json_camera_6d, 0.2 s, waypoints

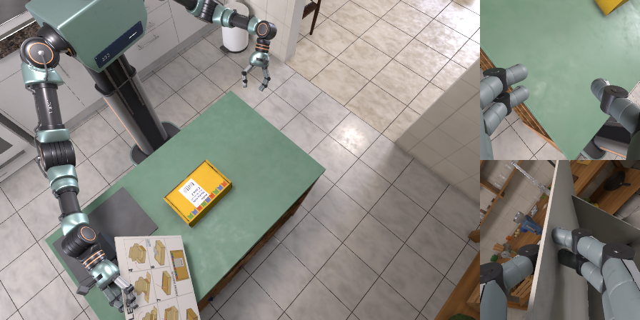R -311 413 821, 63 77 -5, -65 57 51, 0, tips 0 -13 143, 12 0 143, -12 3 144. L 62 -336 1314, -21 90 37, -95 -10 -31, 59, tips 0 39 146, 12 -38 146, -12 -38 147. Base. Camera 1251, -1 -41 -91
{"right": {"position": [-0.311, 0.413, 0.821], "rotation": [-0.422, 0.290, -0.859, -0.648, 0.567, 0.510], "gripper": 0.000, "thumb": [0.000, -0.013, 0.143], "index": [0.012, 0.000, 0.143], "middle": [-0.012, 0.003, 0.144]}, "left": {"position": [0.062, -0.336, 1.314], "rotation": [0.240, 0.419, -0.876, -0.947, -0.096, -0.306], "gripper": 0.059, "thumb": [0.000, 0.039, 0.146], "index": [0.012, -0.038, 0.146], "middle": [-0.012, -0.038, 0.147]}, "base": [0.000, 0.000, 0.000]}

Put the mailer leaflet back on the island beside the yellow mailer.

{"right": {"position": [-0.290, 0.382, 0.822], "rotation": [-0.372, 0.323, -0.870, -0.613, 0.619, 0.492], "gripper": 0.000, "thumb": [0.000, 0.013, 0.128], "index": [0.012, -0.017, 0.133], "middle": [-0.012, -0.018, 0.133]}, "left": {"position": [0.063, -0.336, 1.314], "rotation": [0.241, 0.419, -0.876, -0.947, -0.097, -0.306], "gripper": 0.059, "thumb": [0.000, 0.038, 0.146], "index": [0.012, -0.038, 0.146], "middle": [-0.012, -0.037, 0.147]}, "base": [0.000, 0.000, 0.000]}
